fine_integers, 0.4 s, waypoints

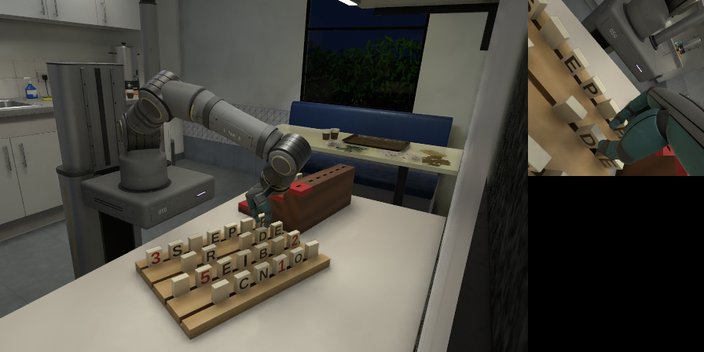R 482 -22 924, 7 20 -98, -95 33 0, 10, tips 12 24 104, 13 56 105, 6 36 63. Base. Camera 842 -627 1274, -48 81 -32, 85 52 4
48219,-2237,92385,-17188,24116,1779,974,1225,2376,10421,1269,5578,10525,561,3642,6260,0,0,0

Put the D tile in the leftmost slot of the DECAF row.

48295,-2279,90318,-16427,24606,1694,466,1225,2776,10421,1268,5078,10525,557,3650,6278,-7,8,0
